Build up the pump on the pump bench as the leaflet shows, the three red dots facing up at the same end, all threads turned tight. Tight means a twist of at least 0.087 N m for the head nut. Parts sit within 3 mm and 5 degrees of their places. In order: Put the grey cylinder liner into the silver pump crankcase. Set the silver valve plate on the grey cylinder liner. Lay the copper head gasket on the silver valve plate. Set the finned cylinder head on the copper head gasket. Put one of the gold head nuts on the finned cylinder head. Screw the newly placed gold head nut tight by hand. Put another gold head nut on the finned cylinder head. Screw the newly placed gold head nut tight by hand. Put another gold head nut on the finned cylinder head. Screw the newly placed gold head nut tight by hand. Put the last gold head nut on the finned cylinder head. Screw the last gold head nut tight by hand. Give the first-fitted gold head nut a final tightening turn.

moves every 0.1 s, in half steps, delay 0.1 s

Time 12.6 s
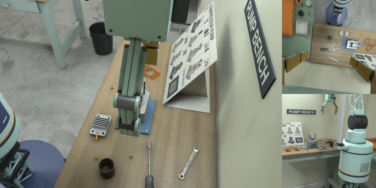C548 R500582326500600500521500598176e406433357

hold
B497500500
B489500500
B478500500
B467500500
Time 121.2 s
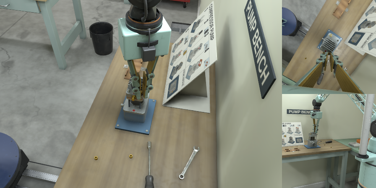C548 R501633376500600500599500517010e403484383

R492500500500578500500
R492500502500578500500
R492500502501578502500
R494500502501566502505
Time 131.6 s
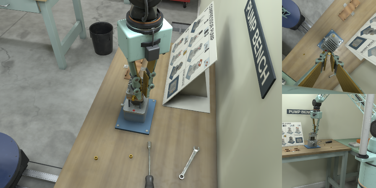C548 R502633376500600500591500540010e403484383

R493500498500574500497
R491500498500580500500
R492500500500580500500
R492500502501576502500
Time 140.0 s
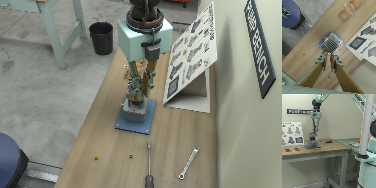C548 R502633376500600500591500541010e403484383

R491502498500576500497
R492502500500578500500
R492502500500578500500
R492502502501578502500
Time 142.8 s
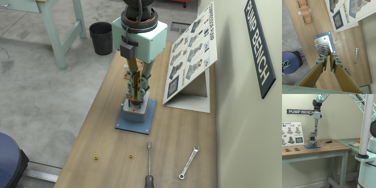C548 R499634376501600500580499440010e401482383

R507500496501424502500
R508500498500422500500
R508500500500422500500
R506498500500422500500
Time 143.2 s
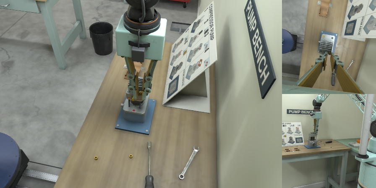C548 R500634376500600500600500492015e402483383

R509500502500424500500
R507500502500434500494
R500502500500490500500
R493502498500550500500
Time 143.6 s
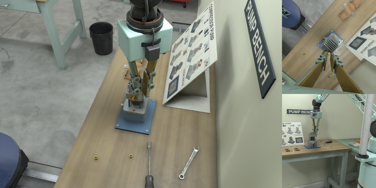C548 R502633376500600500591500541010e403484383

R493500498500574500497
R492500500500578500500
R492500500500578500500
R492500502500578500500
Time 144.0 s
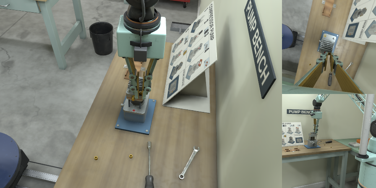C548 R500633376501600500599499486010e402483383

R492500502501578502500
R495500504501566502505
R498500501501510502500
R503500497501450502500
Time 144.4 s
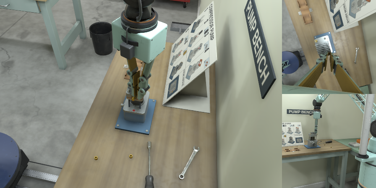C548 R499633376501600499580499441011e401482383

R507500496501426502500
R508500498501422502500
R508500500500422500500
R508500500500422500500
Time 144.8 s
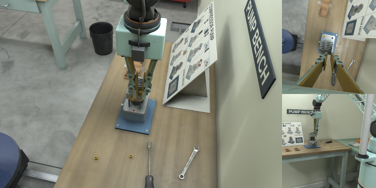C548 R500633376500600500600500492015e402483383

R507500502500422500500
R507500502500434500494
R500500500500490500500
R495502497500548500500
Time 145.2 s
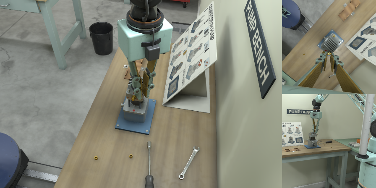C548 R502633376500600500591500541010e403484383

R493502498500576500497
R492502500500580500500
R492502500500578500500
R492502502500578500500
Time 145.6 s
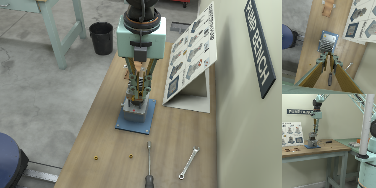C548 R500633376501600500599499486010e402483383

R492500502501578502500
R495500504501566502505
R498500501501510502500
R503500497501450502500
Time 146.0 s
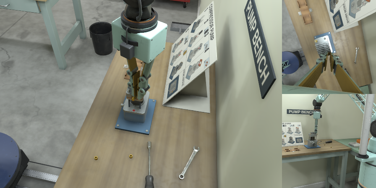C548 R499633376501600499580499440009e401482383

R507500496501424502500
R508500498501420502500
R508500500500422500500
R508500500500424500500
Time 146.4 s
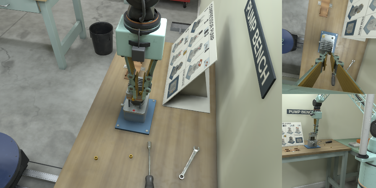C548 R500633376500600500600500492015e402483383

R506500500500422500500
R507502502500428500500
R502500501500456500500
hold
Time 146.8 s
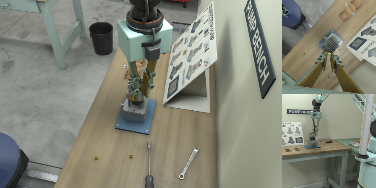C548 R502633376500600500589500545015e403484383

R500500500
hold
R500500500500506500494
R498500499500534500500
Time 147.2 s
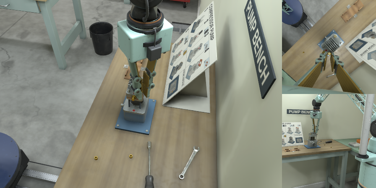C548 R502633376500600500588500547015e403484383

R493500498500564500500
R491500498500576500500
R492500500500578500497
R492500500500578500500
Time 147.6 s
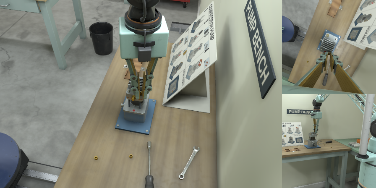C548 R501633376500600500600500501010e403484383

R492500502500576500500
R492500502501576502500
R495500504501566502505
R498500501501510502500
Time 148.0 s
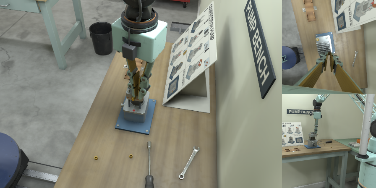C548 R499633376501600500584499445009e401482383

R503500497501450502500
R507500496501426502500
R508500498501422502500
R508500500500422500500
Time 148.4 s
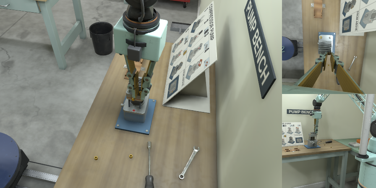C548 R500633376500600500597500477015e402483383

R508500500500422500500
R507500502500422500500
R507500502500434500494
R500500500500490500500
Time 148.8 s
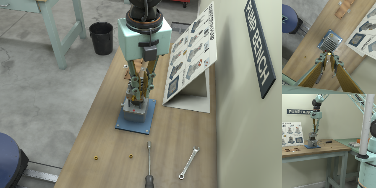C548 R502633376500600500594500535015e403484383

R495502497500550500500
R493500498499574498500
R491500498500578500497
R492500500500578500500
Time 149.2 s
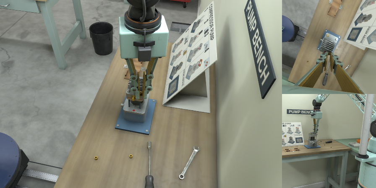C548 R501633376501600500600499502010e402483383

R492500502501578502500
R492500502501578502500
R494500502501566502505
R498500501501510502500
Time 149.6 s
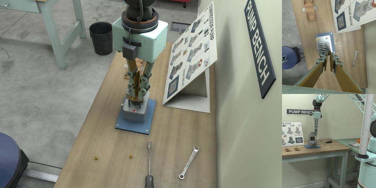C548 R499633376500600500584499445009e402482383

R503500497501452502500
R505500496500426500500
R508500498500420500500
R508500500500420500500
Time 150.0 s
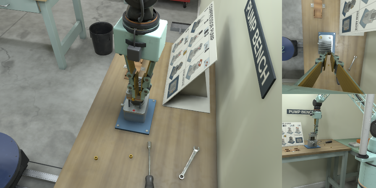C548 R500633376500600500597500477015e402483383

R508500500500422500500
R507500502500424500500
R507500502500434500494
R502500499500488500500
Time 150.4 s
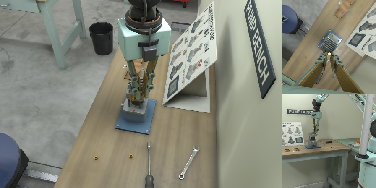C548 R502633376500600500594500535015e403484383

R495500497500550500500
R491500498500576500497
R492500500500578500500
R492500500500578500500
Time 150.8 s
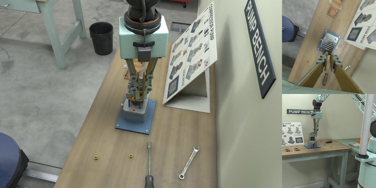C548 R501633376501600500600499501010e402483383

R492500502501578502500
R492500502501576502500
R495500504501566502505
R498500501501510502500
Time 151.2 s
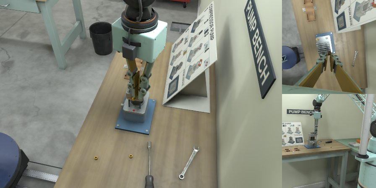C548 R499634376501600499584499446009e401482383

R503500497501452502500
R505500496501426502500
R508500498500420500500
R508500500500420500500
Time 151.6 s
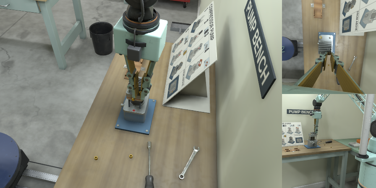C548 R500634376500600500597500477015e402483383

R508498500500422500500
R509500502500424500500
R506500500500434500494
R500500500500490500500
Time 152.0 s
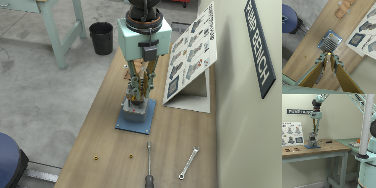C548 R502633376500600500594500535015e403484383

R494500500500550500500
R491500498500574500500
R492500500500578500497
R492500500500580500500
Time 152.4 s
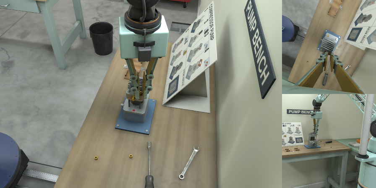C548 R501633376500600500600500502011e403483383

R492500502501578502500
R492500502501576502500
R495500504501572502500
R497500503500544500500
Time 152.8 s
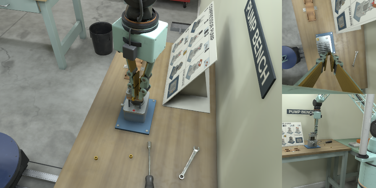C548 R499633376500600500584500445011e402482383

R498500501501514502500
hold
hold
hold
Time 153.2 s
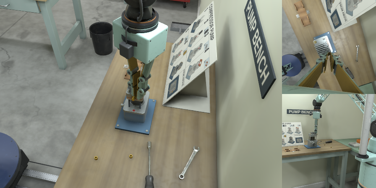C548 R499633376500600500576500435010e402482383

hold
R501500498500466500505
R505500496500432500500
R505500496500422500500
R508500498499422498500
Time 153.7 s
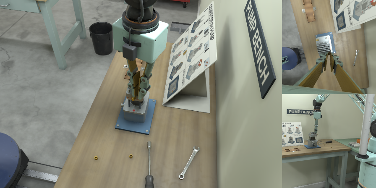C548 R499633376500600500590500455014e402483383

R508500500499422498500
R508500500500422500500
R509500502498424501500
R507500502500428500500
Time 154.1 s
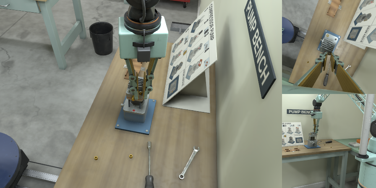C548 R501633376500600500599500515015e403484383

R502500501500456500500
R501500498500486500500
hold
hold
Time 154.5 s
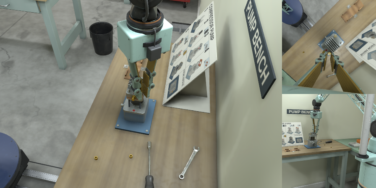C548 R502633376500600500588500548015e403484383

R498502501500502500485
hold
R500500500
hold
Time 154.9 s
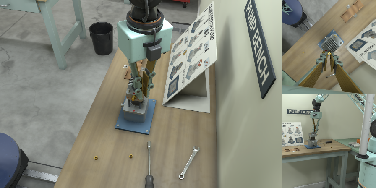C548 R502634376500600500588500547010e403484383

hold
hold
R498498499500522500500
R496498499500544500500
R496500499500550500500
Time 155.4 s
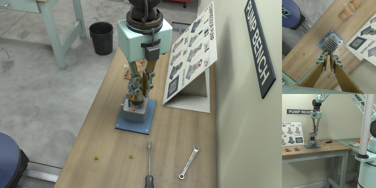C548 R502634376500600500593500536009e403484383

R496498499500546500500
R498498499501530502500
hold
hold
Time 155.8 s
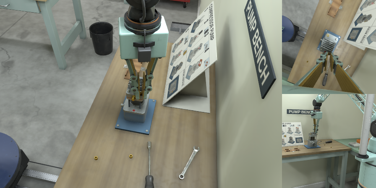C548 R501634376500600500600500509009e402483383

hold
hold
hold
hold
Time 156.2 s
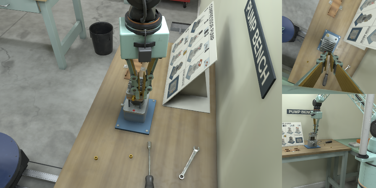C548 R501634376500600500600500509009e403484383

hold
R498496499500522500500
R496496499500544500500
R494496500500552500500
R494496500500548500500
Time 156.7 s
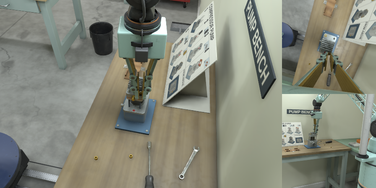C548 R501634376500600500600500493009e402483383

R496498499501530502500
hold
R500498500501502502500
hold
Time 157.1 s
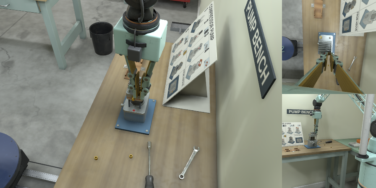C548 R500634376500600500595500470009e402483383

R498498501500504500500
R498498499500522500500
R496498501500542500500
R494498502500552500500
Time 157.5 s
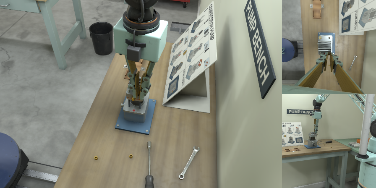C548 R500634376500600500593500463009e402483383

R495498504500550500500
R497498503501530502500
R500498500
R500498500
